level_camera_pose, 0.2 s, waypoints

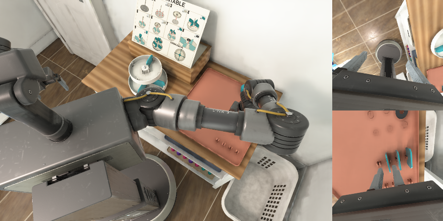R 297 917 397, 0 100 0, 81 0 -58, 26. L -531 691 454, 0 100 0, 94 0 35, 110. Base. Camera 1003, -5 89 45, 100 6 0
R574729349500600500581500442026 L367673364500600500594500535110 B500500500

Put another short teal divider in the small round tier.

R575732349500600500581500442026
